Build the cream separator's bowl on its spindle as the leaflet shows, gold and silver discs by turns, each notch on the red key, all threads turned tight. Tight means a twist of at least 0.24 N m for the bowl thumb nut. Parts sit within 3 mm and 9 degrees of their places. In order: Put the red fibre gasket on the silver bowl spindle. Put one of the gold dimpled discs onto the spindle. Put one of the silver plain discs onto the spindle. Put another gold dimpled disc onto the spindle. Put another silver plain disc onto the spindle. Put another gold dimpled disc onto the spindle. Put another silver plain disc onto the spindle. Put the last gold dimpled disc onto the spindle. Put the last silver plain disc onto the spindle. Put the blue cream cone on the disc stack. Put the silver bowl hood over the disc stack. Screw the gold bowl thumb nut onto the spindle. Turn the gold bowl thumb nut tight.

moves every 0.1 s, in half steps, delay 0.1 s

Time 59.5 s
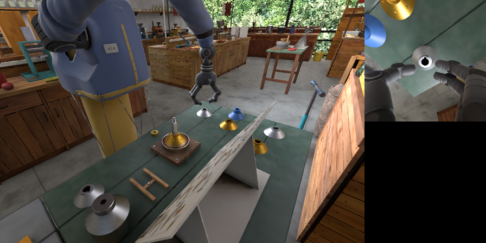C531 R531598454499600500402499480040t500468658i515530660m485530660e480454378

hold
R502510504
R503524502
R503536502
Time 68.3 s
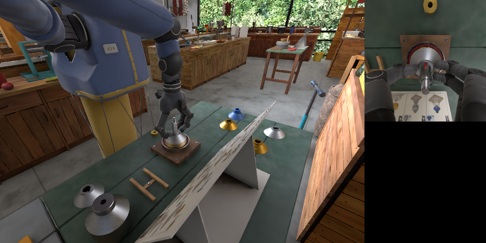C531 R493594380500600500568500573036t500470659i515528660m485529660e416463321

Rt500499500
hold
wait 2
R499484502
R499468502
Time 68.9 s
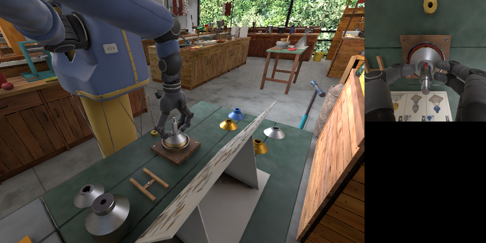C531 R493594380500600500568500573040t500468658i515530660m485531660e415463321

R499444504500492500500e481466506
R501422506500484500500e477452511
R504414505500476500500e476452512
R510420507500470500500e484454515
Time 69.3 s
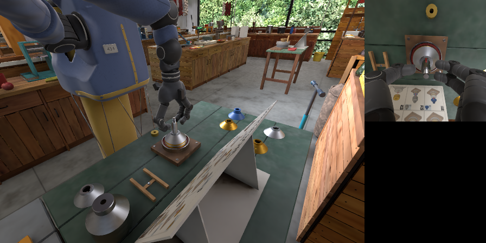C531 R493583380500600500564500577040t500468659i515530660m485531660e412456323

R527446517499470502500
R549468531499468502500
R568494545502464501500
R580512554500460500500e587502537
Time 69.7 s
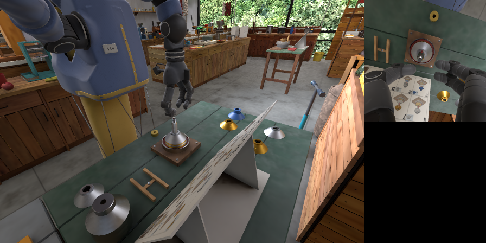C531 R499571383500600500544500590040t500468658i515530660m485531660e415447328

R581524555500460500500e592504543
R580524556500458500500e590510546
R579524555500458497500e585514547
R581526555500458497500e583516549
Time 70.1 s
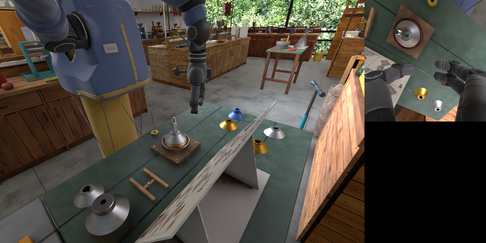C531 R517575395499600500514500599040t500468658i515530660m485531660e435447338

R581526555501458498500e581516552
R581526555501458498500
R580524553500458497500
R581524555500458497500
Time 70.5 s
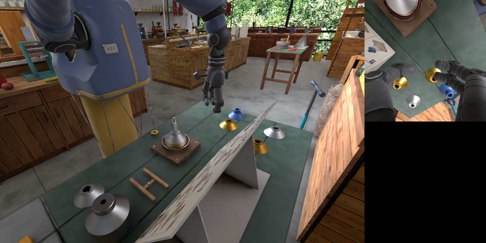C531 R535581406499600500481500598040t500468659i515530660m485531660e454450350

R578530552500460497500e571522562
R573540549500462497500e568524562
R556546539500472497500e555532547
R537548527500482497500e540538530
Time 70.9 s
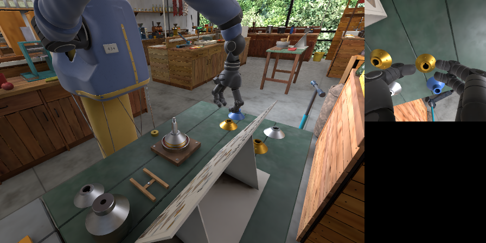C531 R553589417499600500452500588040t500468658i515530660m485531660e471454365

R518540513e523532512
R505524504
R500510503
R498502503
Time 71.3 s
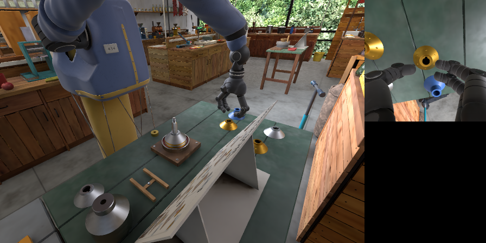C531 R559597421499600500445500583040t500468659i515530660m485531660e477460370

hold
hold
R500510503500498500500
R499524502500496500500
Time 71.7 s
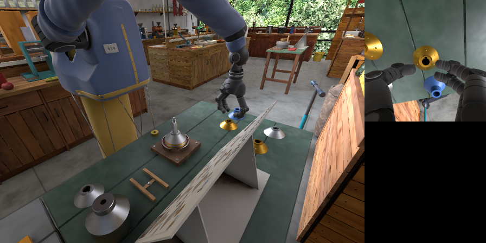C531 R558598421500600500445500584040t500468659i515530660m485531660e477460369

R498536503500496500500
R499540502500496500500
R499532502
R499518502
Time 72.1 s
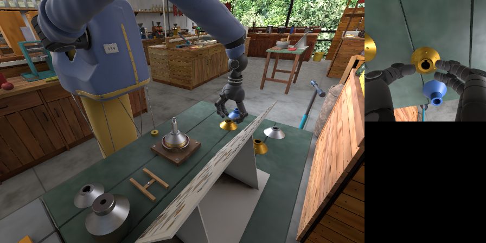C531 R558605421500600500442500582040t500468659i515530660m485531660e479465369

hold
hold
Rt500505500i500496500m500496500
R500498503t500513500i500488500m500488500
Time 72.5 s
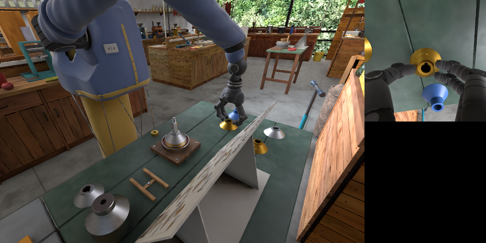C531 R558608421500600500442500582040t500468658i515530660m485531660e479467369

Ri500488500m500488500
Rt500506500i500493500m500493500
Rt500498498i500500498m500500498
Rt500500498i500498498m500498498
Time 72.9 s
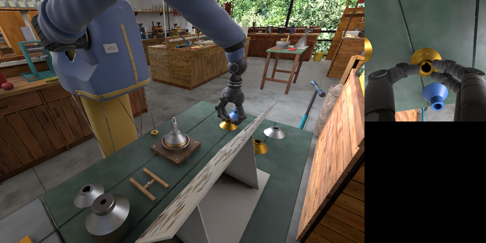C531 R558608421500600500442500582024t500477659i515523661m485523661e479467369

Rt500501498m500498498
Rt500504499i500496499m500496499
Rt500504499i500496499
Rt500504499i500495499m500495499
Rt500505498i500494498m500495498
hold
R499490502t500506498m500495498
